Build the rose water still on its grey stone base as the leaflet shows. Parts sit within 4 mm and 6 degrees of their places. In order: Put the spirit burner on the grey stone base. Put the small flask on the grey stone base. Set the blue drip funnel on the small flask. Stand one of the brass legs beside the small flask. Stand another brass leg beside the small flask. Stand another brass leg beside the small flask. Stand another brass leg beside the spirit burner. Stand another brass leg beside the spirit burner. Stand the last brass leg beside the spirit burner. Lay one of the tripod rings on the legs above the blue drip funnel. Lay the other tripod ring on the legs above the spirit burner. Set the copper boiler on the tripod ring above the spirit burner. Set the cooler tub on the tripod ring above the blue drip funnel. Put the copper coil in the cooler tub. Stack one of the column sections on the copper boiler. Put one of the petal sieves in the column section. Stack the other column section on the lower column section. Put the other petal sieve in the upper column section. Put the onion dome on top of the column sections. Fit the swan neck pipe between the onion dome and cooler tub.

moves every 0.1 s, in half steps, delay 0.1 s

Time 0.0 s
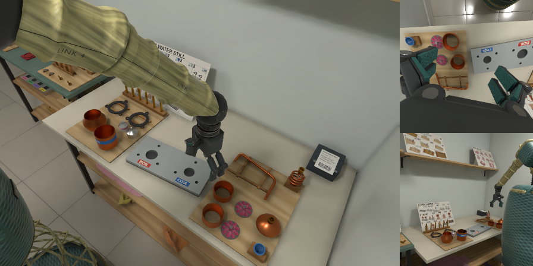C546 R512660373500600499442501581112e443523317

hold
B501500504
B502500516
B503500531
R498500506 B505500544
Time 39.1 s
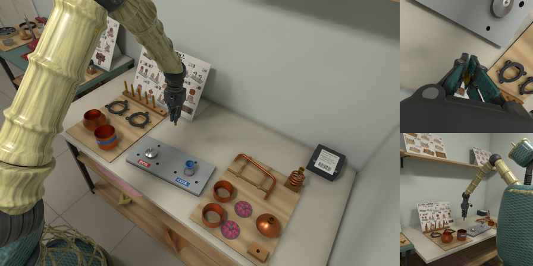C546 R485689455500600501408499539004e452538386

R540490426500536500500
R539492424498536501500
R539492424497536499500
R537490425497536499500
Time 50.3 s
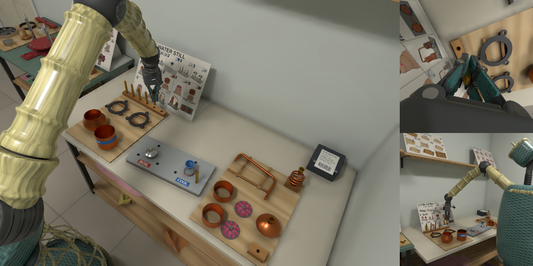C546 R455694494500600501405501470004e446555407

R533498400498506501500
R534500398498506501500
R532500399498506501500
R534500398498506501500
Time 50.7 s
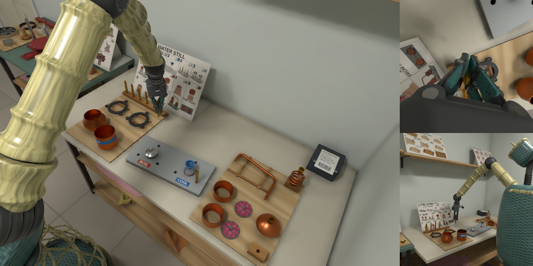C546 R464695469500600501403500474004e451545395

R535500400498506501500
R535502400497506499500
R534502398497506499500
R532500399499506498500
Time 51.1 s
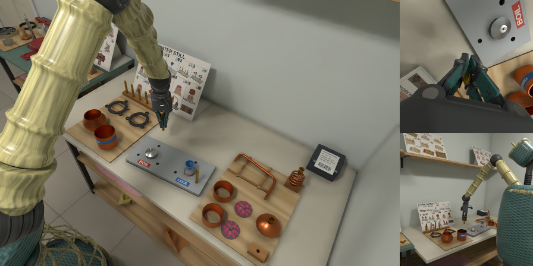C546 R470695449500600500402500479004e456538384

R535500400500506500500
R535500400498506501500
R535502400497506499500
R531502406497506499500
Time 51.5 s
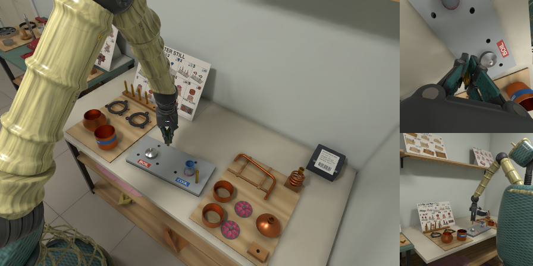C546 R478696427500600501401500483004e461533371

R528502418
R522514436500504500500
R514528457
R506528480497502499500
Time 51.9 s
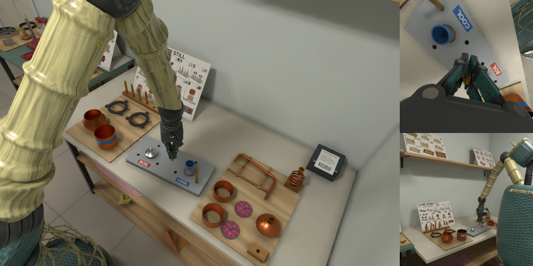C546 R483699412499600501401499486004e465533365

R502520495
R500508500
hold
hold
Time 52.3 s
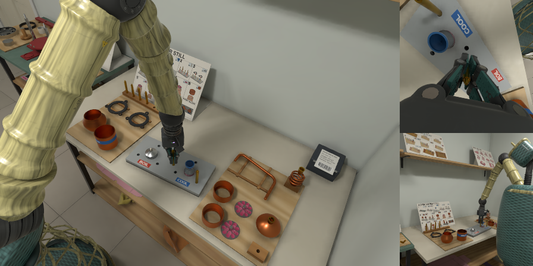C546 R483702411500600500401500486004e466534368

hold
R498500501
hold
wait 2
R502502495
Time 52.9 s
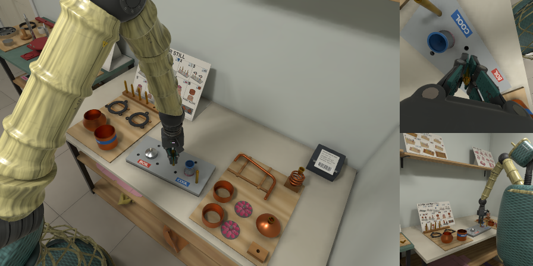C546 R483702411500600500401500486004e466534368

R504506489
R505508487
R506510484
R506510484
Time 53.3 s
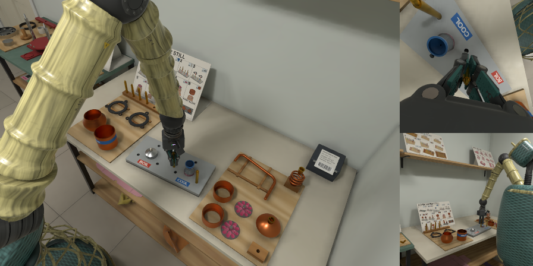C546 R484704409500600500401500486004e467535367

R506510489
R503508492
R501506493
R500506496
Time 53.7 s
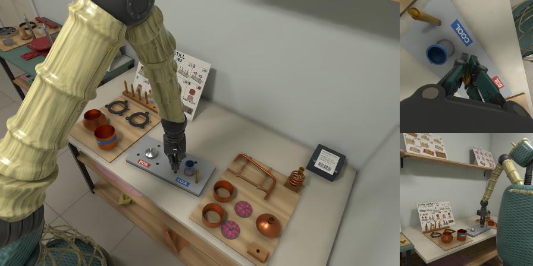C546 R485706407500600500401500486004e469536368

R500510500
R500512500
R500514500
R500512500
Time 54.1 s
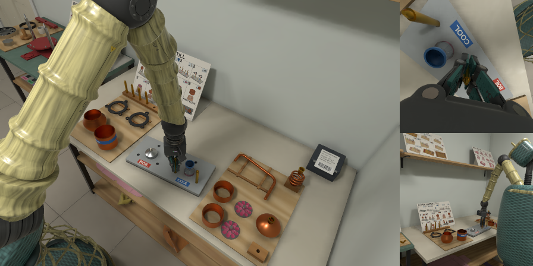C546 R486708406500600500401500486004e470538370

R500510500
R498508501
R498506501
hold
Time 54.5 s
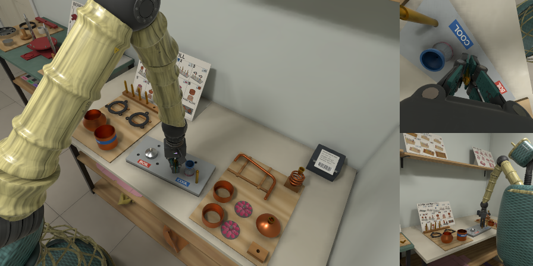C546 R485711406500600500401500486004e470540372

hold
R500498500
hold
hold
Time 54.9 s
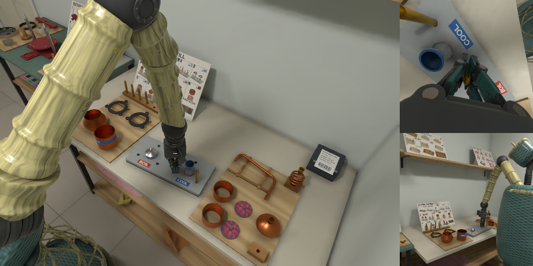C546 R486711406500600500401500486004e470540371

hold
R498500501500500500515
hold
hold
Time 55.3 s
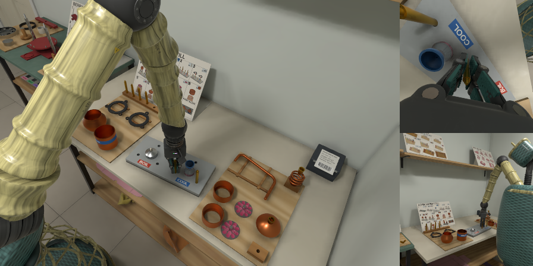C546 R485711407500600500401500486021e470540372

hold
hold
hold
hold
R500482500
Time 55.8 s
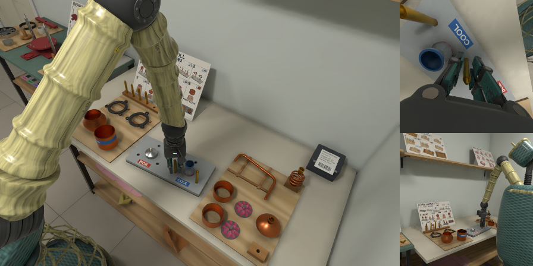C546 R485711407500600500401500486021e470540372

R500458500
R499430498
R497410503500500500503
R491406519500498500500
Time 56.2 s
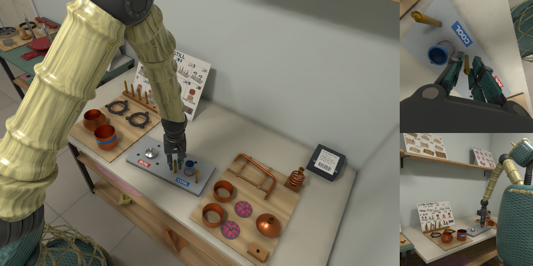C546 R485696407500600500401500486022e465531360

R481416541500496500505
R469446570498494501500
R462476593498494501504
R459496601500494500500
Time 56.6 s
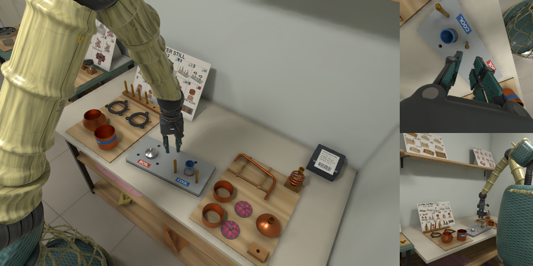C546 R481684418500600500401500483030e458526360

R457502602500492500505
R456502600501494502500
R457502602503494501504
R457502602503492501500
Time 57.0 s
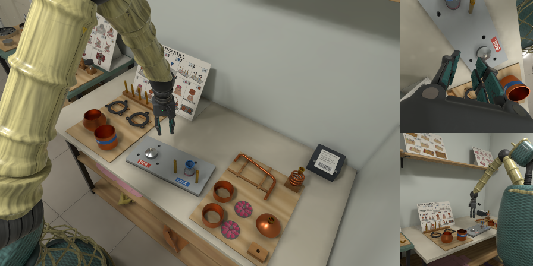C546 R471684443500600499403500478040e453531374

R456502600503492501504
R456502600500494500500
R457502602502494499504
R457504602503492501500
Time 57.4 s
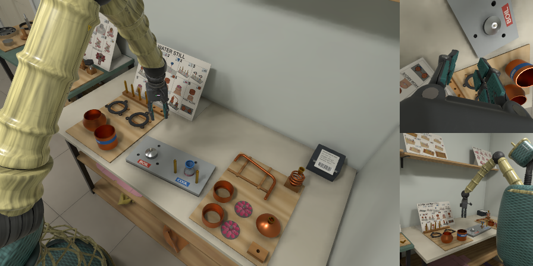C546 R462684462500600499404500473047e448537388

R458502599503492501504
R458502599502494499500
R456502600502494499504
R456502600500492500500
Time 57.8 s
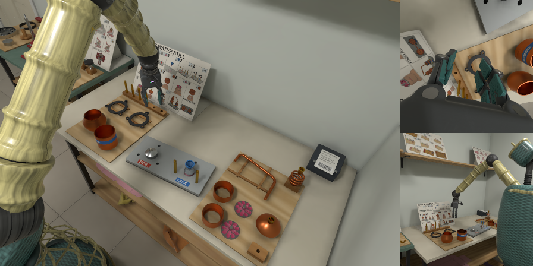C546 R453685485500600499405500468055e442546401

R460502598501492502504
R462504593503494501500
R464506583502494499500
R472516565502496499500
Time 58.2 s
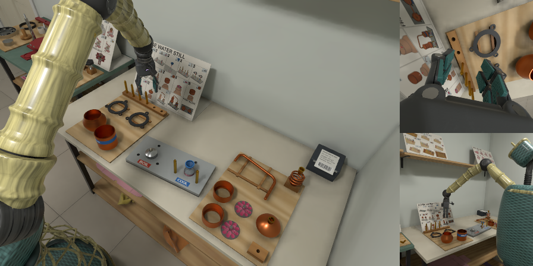C546 R444685506500600499407500463060e437557413

R482526543
R492528521503498501500
R499520507
R500510500
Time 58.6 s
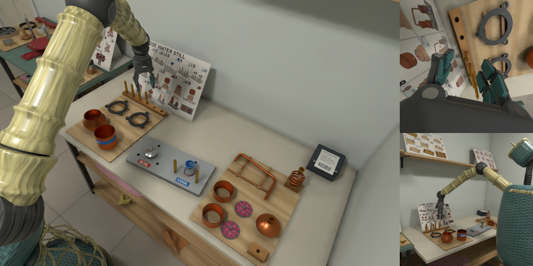C546 R441691514500600500408500461060e436563418

hold
hold
hold
hold
R499516498500500500477
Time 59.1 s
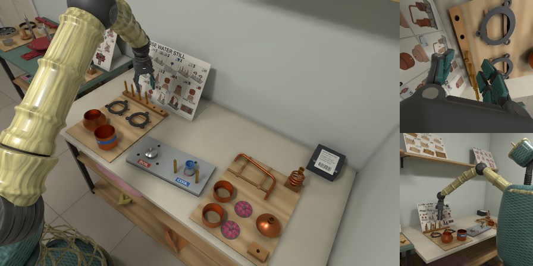C546 R441691514500600500408500461060e436563418

R499536498500500500474
R500554500
R500560500
R497556499
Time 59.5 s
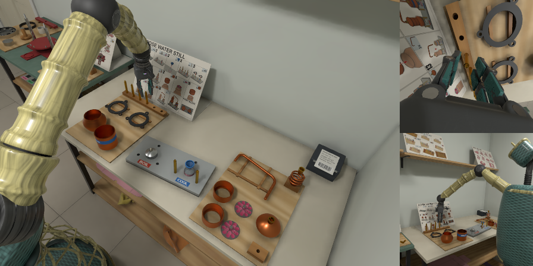C546 R441702514499600500408500461034e437569421

R499546498
R500532500
R500520500
R500508500
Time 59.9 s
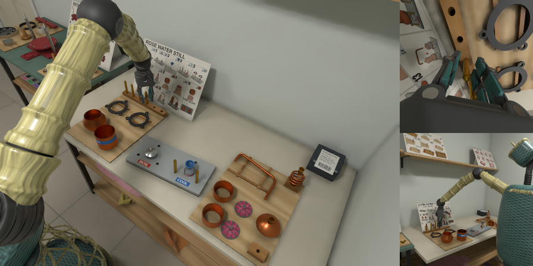C546 R440710514500600500408500461034e437574424

hold
R500498500499500498466
hold
R500500500500500500500
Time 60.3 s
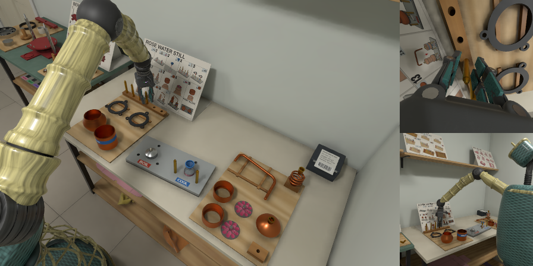C546 R441710514500600500408500461006e436574424

hold
hold
hold
hold
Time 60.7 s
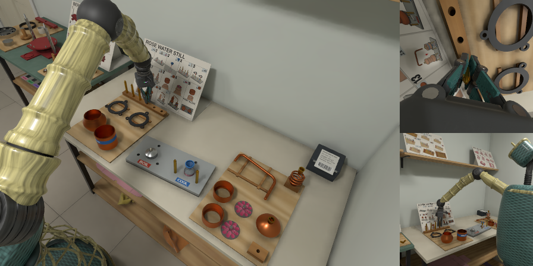C546 R441710514500600500408500461004e437574424

hold
R500482500
R501462497
R508436488500502500500
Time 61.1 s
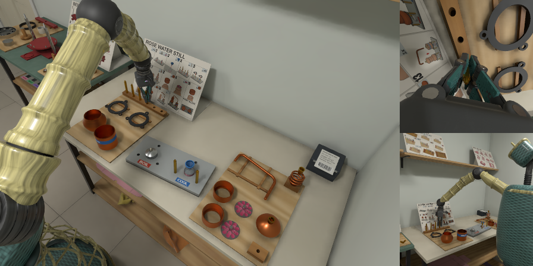C546 R441706514500600500408500461004e437571423

R517424475500504500500
R536440452500506500500
R549468428498510501500
R558488418498512501500
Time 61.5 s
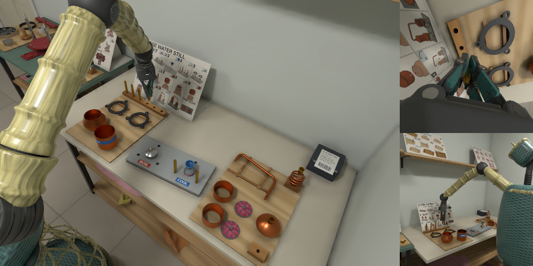C546 R448694504500600501406500466004e440559413

R561498414498510501500
R561502414500510500500
R559500415500512500500
R559500415497512499500
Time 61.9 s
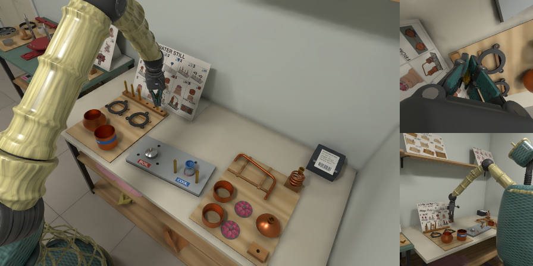C546 R461694485500600501403500474004e448551402

R559500415497510499500
R560502417500510500500
R561502414500510500500
R561500414497510499500
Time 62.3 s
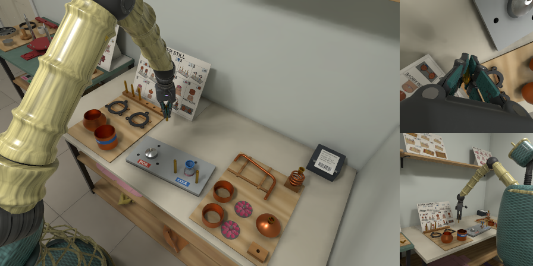C546 R475695466500600501402500482004e456545392

R558500418497512499500
R558500418497512499500
R559500415500510500500
R561500414500510500500
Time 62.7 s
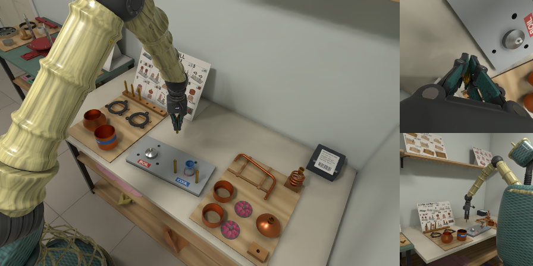C546 R488695447500600501400500490004e464541380

R559502415497510499500
R555502421497510499500
R549504433499510498500
R536516447499508498500
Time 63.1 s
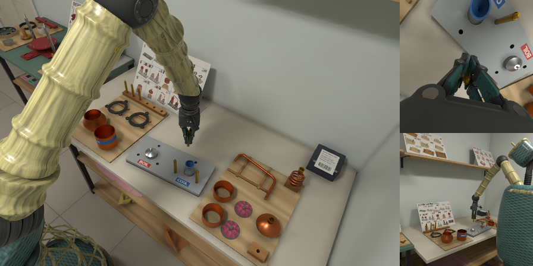C546 R501696428500600501400500499004e471539370

R522526466
R511526484
R503520497
R500510500500502500500
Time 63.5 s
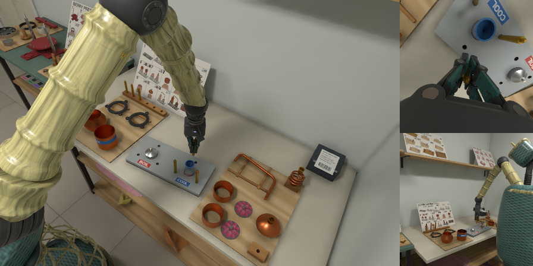C546 R504701425500600500400500499004e474542371

hold
hold
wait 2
R502500495
R506504489
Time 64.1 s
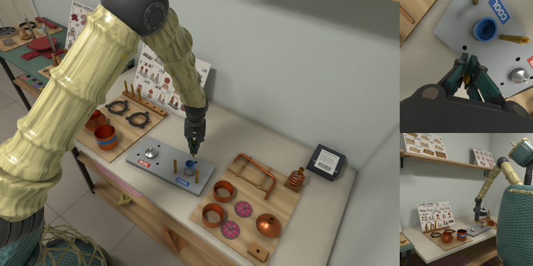C546 R504702425500600500400500500004e474542370

R507508486
R508510483
R506508484
R505508487
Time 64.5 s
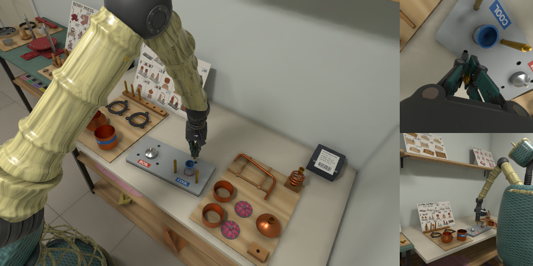C546 R505704422500600500400500500004e476543369

R505508491
R504506494
R503508497
R499510498
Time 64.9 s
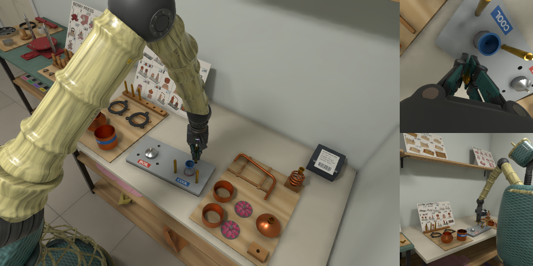C546 R507706420500600500400500500004e477544369

R500512500
R500512500
R500512500
R498510501
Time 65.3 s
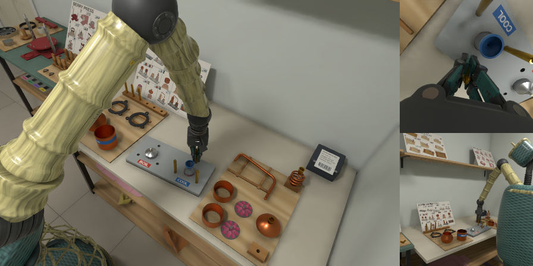C546 R507709420500600500400500500004e478546371

R498508501
R500504500
R500502500
hold
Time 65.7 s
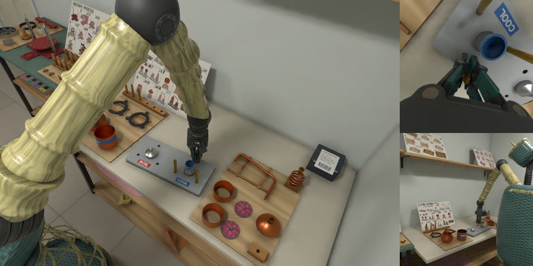C546 R507710420500600500400500500004e479547372

hold
R500502500500500500515
hold
hold
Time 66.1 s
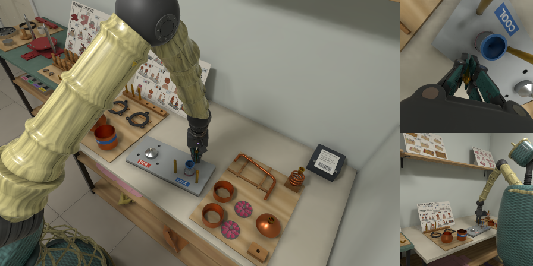C546 R507710420500600500400500500018e479547372

hold
hold
hold
hold
